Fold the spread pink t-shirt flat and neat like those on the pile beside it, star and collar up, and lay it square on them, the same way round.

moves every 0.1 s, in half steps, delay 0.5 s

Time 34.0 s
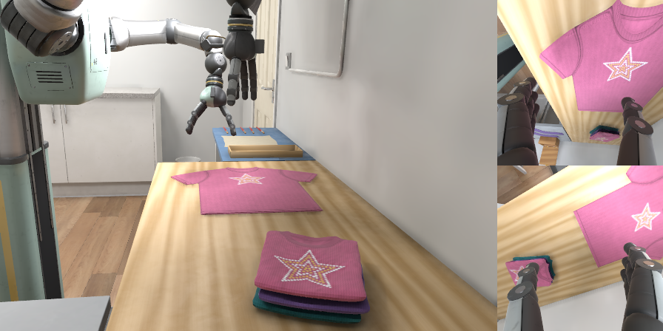C515 R496522488499600499520501598126t500425645i523574647m500574647r477574647e453434430 L472558574496594466600505502126t500576645i523426647m500426647r477426647e426472653

L505490529517494499500e511468479
L505490525515494498500e510474480
L503492521514496497500e509478482
L503494518511498498500e507482485
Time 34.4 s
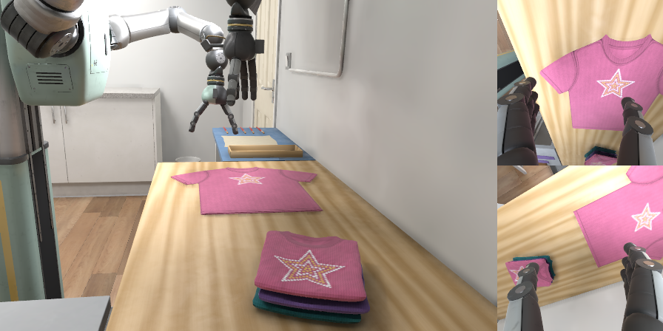C515 R496522488499600499520501598126t500425645i523574647m500574647r477574647e453434430 L474558581498599484600504507126t500576645i523426647m500426647r477426647e431462647

L501494513508498498500e505486489
L500494507
hold
hold
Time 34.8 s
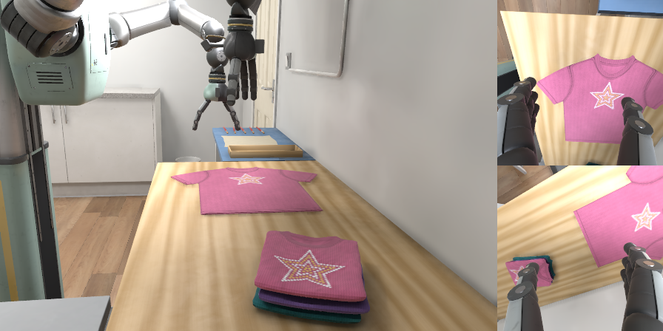C515 R496522488499600499520501598126t500425645i523574647m500574647r477574647e453434430 L476556588500600497599501512126t500576645i523426647m500426647r477426647e432456643

hold
hold
hold
hold
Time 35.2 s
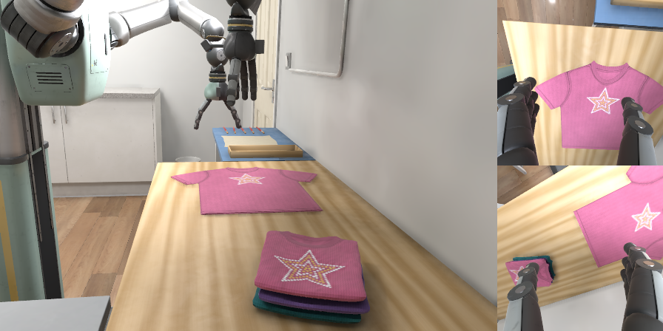C515 R496522488499600499520501598126t500425645i523574647m500574647r477574647e453434430 L476556590500600500599500513126t500576645i523426647m500426647r477426647e432454642

L496498500
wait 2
R497506501500492500500 L498502499t500499500i500501500m500501500r500501500
R496516502500486500500t500503501i500499500m500499500r500499500 L499506497t500497502i500502501m500502501r500502501
R494522501500482500500t500510504i500495502m500495502r500495502 L499508497t500489504i500505502m500505502r500505502
R494522501500478500500t500502500i500497500m500497500r500497500 L498510499t500497500i500503500m500503500r500503500
R496524502500476500500t500502499i500496500m500496500r500496500 L498510499t500498498i500503499m500503499r500503499
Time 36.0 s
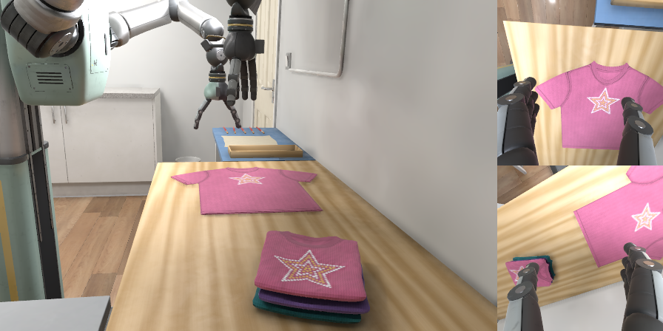C515 R496522488499600499520501598126t500425645i523574647m500574647r477574647e453434430 L476556590500600500599500513126t500576645i523426647m500426647r477426647e432454642

R496526502501476498500t500500498i500498499m500498499r500498499 L498510499t500501498i500502499m500502499r500502499
R494528501501474498500t500501498i500497499m500497499r500497499 L500512500t500499498i500503499m500503499r500503499
R494530501500472500500t500503499i500497499m500497499r500497499 L500512500t500497500i500504500m500504500r500504500
R495532504500470500500t500503500i500496500m500496500r500496500 L498514499t500496500i500504500m500504500r500504500
